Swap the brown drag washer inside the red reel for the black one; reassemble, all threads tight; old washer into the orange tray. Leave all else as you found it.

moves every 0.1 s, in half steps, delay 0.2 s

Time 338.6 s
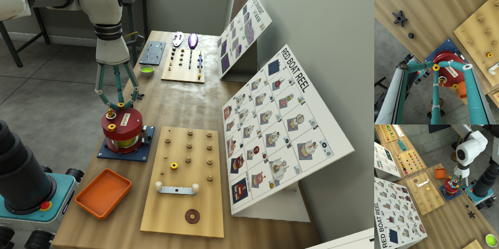C542 R457604380500600500527500404014t500486700i511506699m486506699e438512293

R498488499498418499500t500499500i501501500m499501500e501508496
R497482501498378499500t500498500i502501500m498502500
R497482501498358499500t500498499i503501500m498502500
R497488501500350500500t500498499i502501500m498501500
R499492502500348500500m499501500e507530494
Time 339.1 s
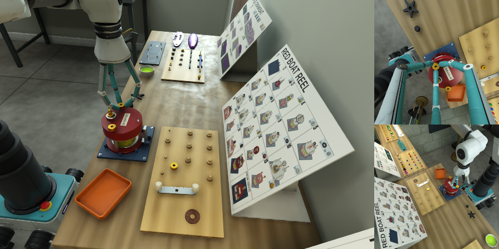C542 R457603380500600500561500420019t500483700i513507698m485507700e438513292

R497496501499348502500i501501501m500501500
R497496503498348499500i502502501
R497498503500348500500m500501500
R499500502500348500500e506528496
R499500502500348500500
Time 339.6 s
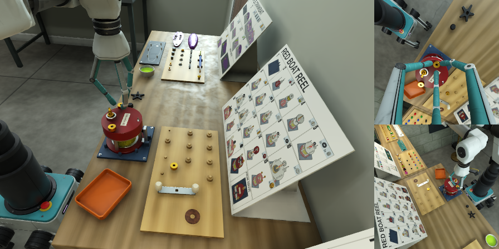C542 R457601380500600500596500527025t500481699i516509699m483509700e440520290

R499498504498348499500
R497498503498348499500
R497498503498348499500e505526498
R497498501498348499500
R499498502500348500500
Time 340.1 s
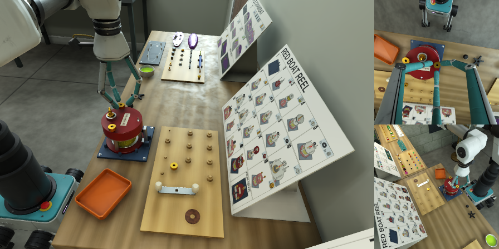C542 R457602380500600500520500598025t500481699i516510699m483509700e441526290

R499498502500348500500e503524497
R499498504500348500500
R497498501498348499500
R497498503498348499500e504522501
R497498503498348499500
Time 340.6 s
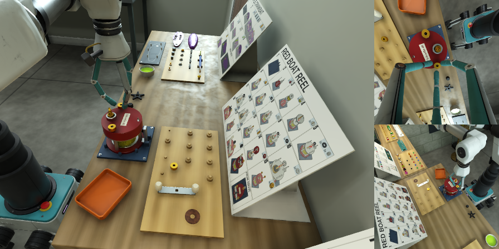C542 R458601380500600500429500570025t500481699i516510699m483509700e442530290

R499498502500348500500
R497500501500348500500e501522496
R499502502500348500500
R497508501500374500500
R497514503500420500500
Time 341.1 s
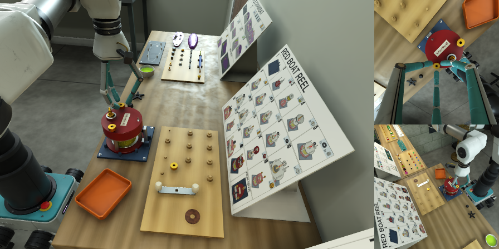C542 R457601380500600500405500469025t500481699i516510699m483509700e443535290

R497514503
R499508502
hold
hold
hold
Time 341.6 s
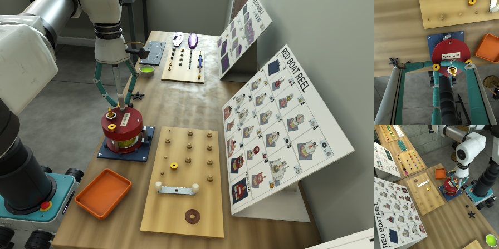C542 R457604380500600500437500423025t500481699i516510699m483509700e443538290

Rt500504500i496497500m505498500
hold
Rt500504500i496497500m505498500
Rt500504500i496498500m501500499
Rt500500501i495498500
Rt500502500i497499499m504497499
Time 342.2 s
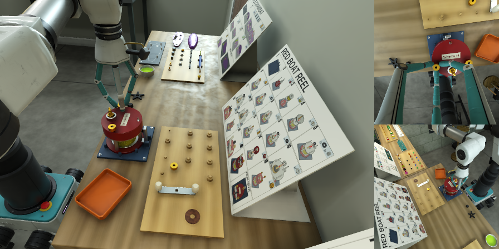C542 R457604380500600500437500423017t500485700i512507700m486508700e443538290

Rt500506498i493496497m510494497
Rt500505498i495497498m508495498
R499500504500526500500i495497498
R499500502500572500500e497490497
R499498502500616500500
R499498502498642499500i494497498m506494498
R499498502498652499500e498484499
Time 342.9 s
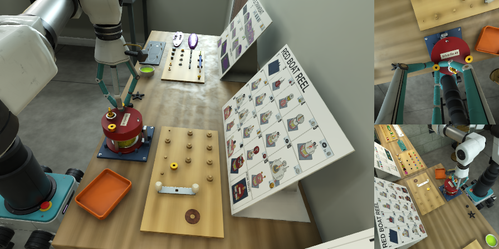C542 R457604380500600500421500439015t500486699i511506700m488509700e443538290

R499498502500654500500t500505498i493497497m507493497
R499498502501654498500i491499497m507491497
R497500501501654498500i490500497m507490497e495480496
R499498502500654500500i489498497
R499498502500654500500t500505499
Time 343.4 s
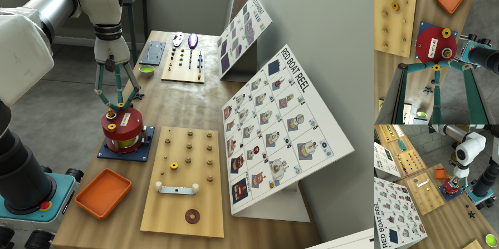C542 R457604380500600500414500551015t500487699i512506699m487509700e442533290

R499498502500654500500m509491496
R499498502500654500500i490498497e496482499
R499498502500654500500
R502498501500654500500
R501498498500654500500e494480498
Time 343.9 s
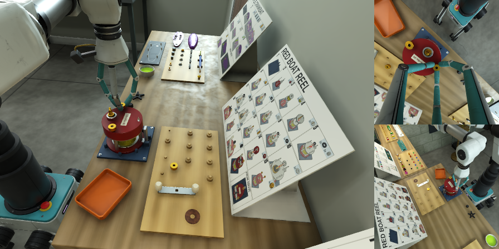C542 R457604380500600500496500600014t500487699i511506699m487508700e442530290

R501498498498654499500
R501498498498654499500e494472500
R501500498500654500500
R501498498500654500500
R499500497500654500500e494478500
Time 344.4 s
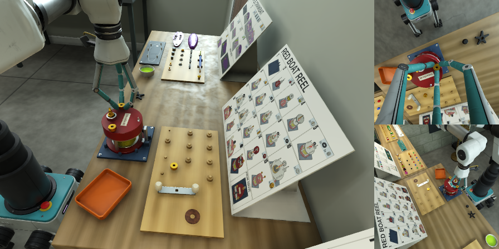C542 R457604381500600500592500538015t500487699i512506700m488508700e441524291

R499498497500654500500
R498498499498654499500i488498496
R496498499500654500500e492472503
R497498501500654500500i490496496m506493497
R496498500500628500500
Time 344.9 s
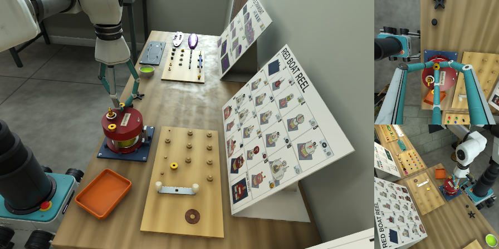C542 R458604380500600500576500434014t500486700i510508699m489507699e440519291

R496498500500580500500i493495497
hold
R497498501t500506498i495495498m505494498
Ri495495498
Rt500505498i496495498m503495498
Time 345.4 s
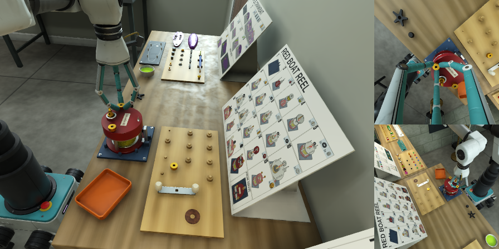C542 R457604380500600500528500404014t500485700i510508699m488507699e439516291

Rt500504499i497497499m503496499
R497498501498496499500t500501500i499499500m501499500
R497496501498482499500t500499500i500501500m500501500
R499490502498442499500t500499500i501501500m499501500
R499484502500398500500t500499500i501501500m498501500e501512496
R499482502500366500500t500498500i502501500m497501500e502516494
R497486501500354500500t500497500i503501500m497502500e504524491
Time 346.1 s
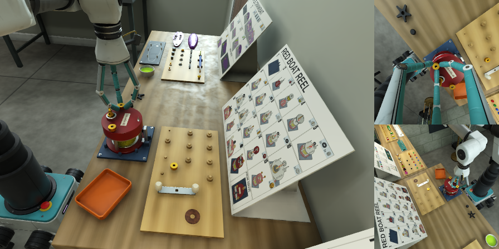C542 R457603380500600500553500415018t500483700i512509700m487508700e439517292

R497490503500350500500i503501500m497501500e505530491
R497494503500348500500t500499500i503501500e505530491
R499498504500348500500t500501500
R499498502500348500500
R499500502498348499500
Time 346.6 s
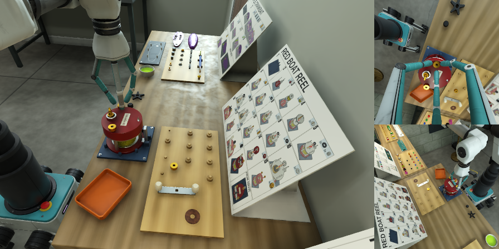C542 R457601380500600500600500506026t500480700i516510700m483509700e440522290

R499498502498348499500e505526498
R497498503498348499500
R497498503498348499500i501499500
R497498501498348499500e503524497
R497500501499348502500
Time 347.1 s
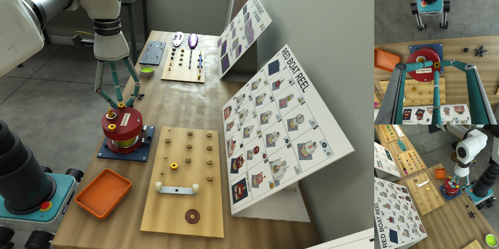C542 R457601380501600500541500591025t500481700i516510700m483509700e441527290

R499498502499348502500
R499498504500348500500e503522499
R499498504500346500500
R497498501499346497500
R497500501498348499500e503520499
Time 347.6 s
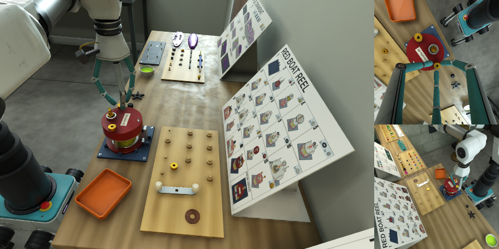C542 R457602380500600500446500584025t500481700i517509700m483509700e442532290

R499500502500348500500
R499498504500348500500
R497498503500348500500e501522496
R497500503500348500500
R497504501498356499500
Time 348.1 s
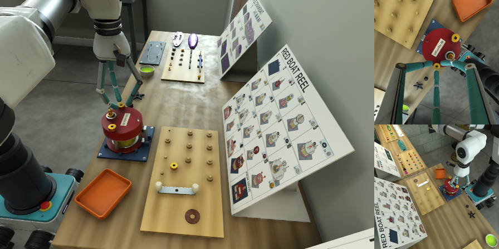C542 R457602380500600500402500479025t500481700i517509700m483509700e443537290

R499512502498396499500e501518498
R499516502
R497512501500480500500
hold
hold
